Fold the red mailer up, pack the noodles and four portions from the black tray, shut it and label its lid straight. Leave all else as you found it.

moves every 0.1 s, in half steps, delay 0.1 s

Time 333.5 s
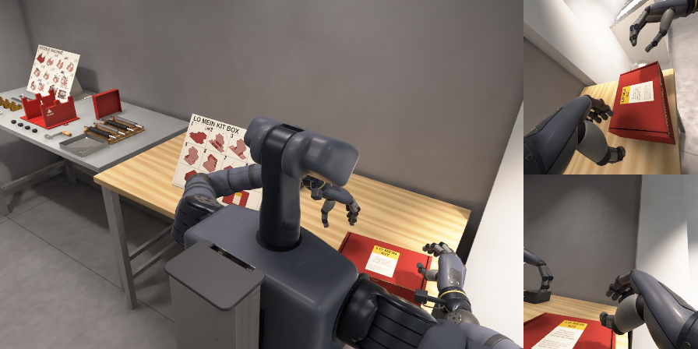C530 R613681457482545587543424549030t515524624i521569625m504569625r487569622l473572610e634656331 L562683500511599503402511486060t515491624i521416625m504415626r488415622l472413609e461665510

L452474549500472490500
L466482535499480493500
L483490517
hold
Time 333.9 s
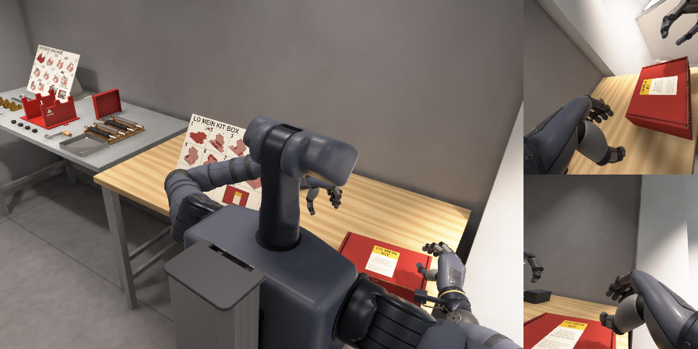C530 R612681457482545587543424549030t515524624i521569625m504569625r487569622l473572610e634656331 L553678510517598505407518468060t515491624i521416625m504415626r488415622l472413609e447661508

hold
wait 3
L498502501
hold
hold
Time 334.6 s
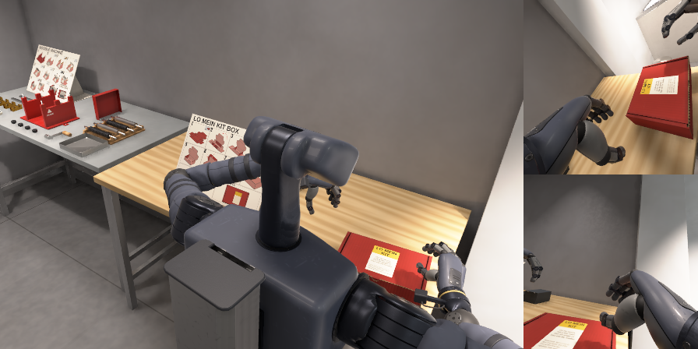C530 R612681457482545587543424549030t515524624i521569625m504569625r487569622l473572610e634656331 L553678510517598506407517469060t515491624i521416625m504415626r488415622l472413609e446660508

hold
hold
hold
hold
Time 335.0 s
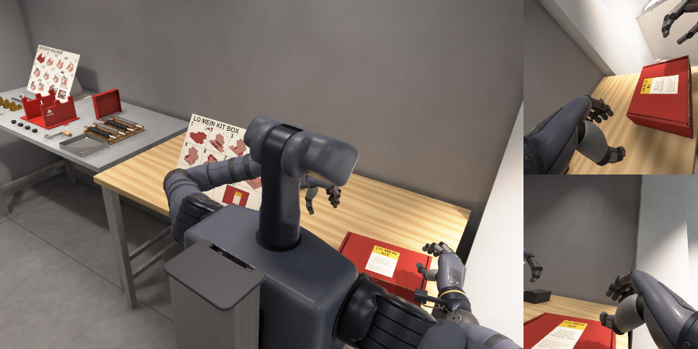C530 R612681457482545587543424549030t515524624i521569625m504569625r487569622l473572610e634656331 L553678510516598506407517469060t515491624i521416625m504415626r488415622l472413609e446660508

hold
hold
hold
hold
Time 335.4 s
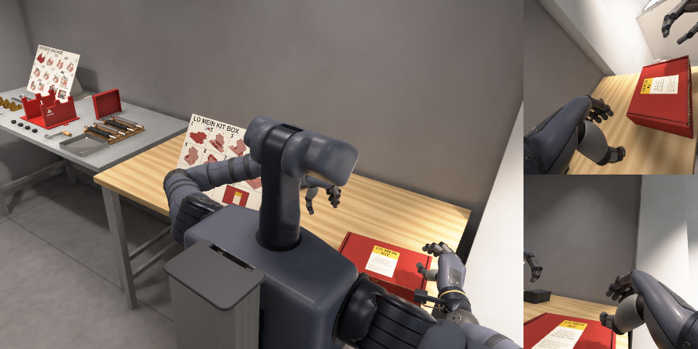C530 R612681457482545587543424549030t515524624i521569625m504569625r487569622l473572610e634656331 L553678510516598505407517469060t515491624i521416625m504415626r488415622l472413609e446660508

done
